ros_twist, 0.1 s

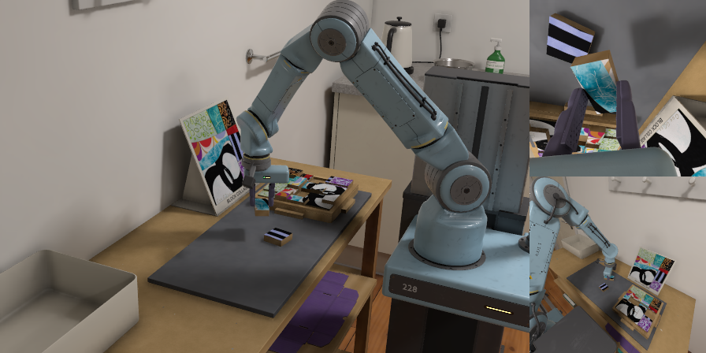R 98 -456 104, 1 -1 -100, 47 -88 1, 32. Camera 1424 166 757, -85 -38 -37, -42 91 3

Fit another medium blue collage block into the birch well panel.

twist: {linear: {x: -0.275, y: 0.018, z: 0.003}, angular: {x: -0.02, y: -0.01, z: -0.76}}
gripper: {position: 0.023}
